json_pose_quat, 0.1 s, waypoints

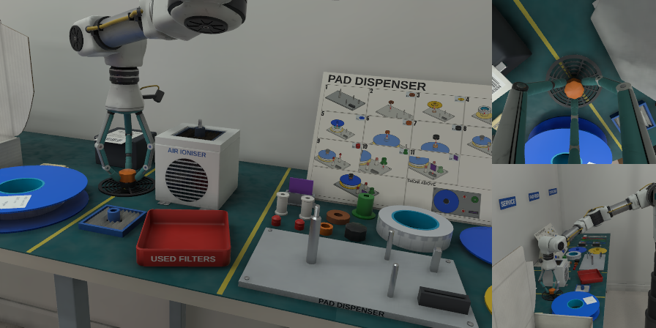R 630 81 29, 0 0 -100, -90 -43 0, 35, tips 0 -24 199, 22 11 200, -20 13 200. Base. Camera -164 -382 362, 92 22 -32, 25 -97 6
{"arm": {"position": [0.630, 0.081, 0.029], "rotation": [0.000, 0.846, -0.534, -0.001], "gripper": 0.035, "thumb": [0.000, -0.024, 0.199], "index": [0.022, 0.011, 0.200], "middle": [-0.020, 0.013, 0.200]}, "base": [0.000, 0.000, 0.000]}

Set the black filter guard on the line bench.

{"arm": {"position": [0.629, 0.081, 0.054], "rotation": [-0.001, 0.849, -0.528, 0.000], "gripper": 0.045, "thumb": [0.000, -0.027, 0.199], "index": [0.023, 0.013, 0.199], "middle": [-0.023, 0.014, 0.199]}, "base": [0.001, 0.000, 0.000]}
